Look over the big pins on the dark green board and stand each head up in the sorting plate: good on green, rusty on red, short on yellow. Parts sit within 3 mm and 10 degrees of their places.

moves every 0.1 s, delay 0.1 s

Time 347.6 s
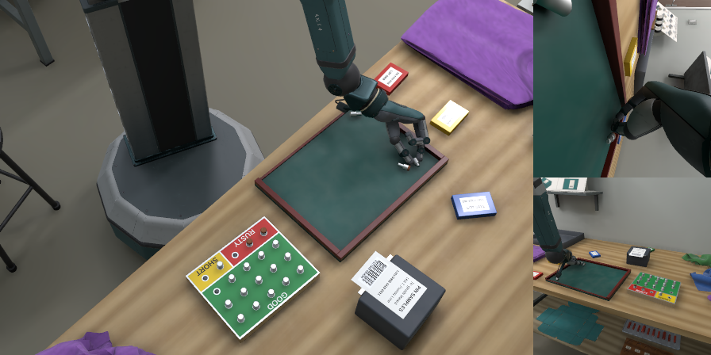C558 R575779440528562426594496533000t514535624i516557625m507544568e504663481

R500488500501501500500t501508498i501491497m500500497
R501482499503502499500t501505498i501494498
R502479498511507496500t501504499i501495499m500501498
R502478497521513492500m500500501
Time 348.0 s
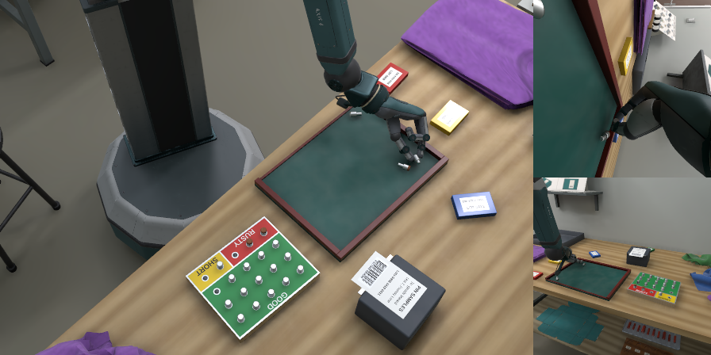C558 R575775440528563427595495532001t514534624i516556625m507544565e504658481

R502479495528519489500
R502482494530521488500m500500502
R502486493531522488500
R502488493531523488500
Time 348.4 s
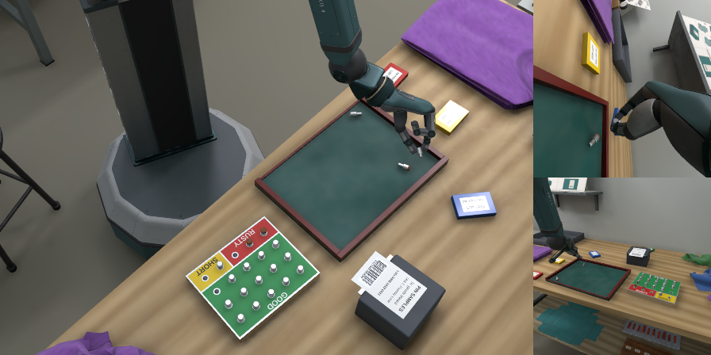C558 R576767439523582447597476504002t515534624i516556626m507544566e504649479

R500490493531523487500
R499491492530524487500
R498493492529524487500t501506498i501494498
R498495491529524487500t500505498i500495498
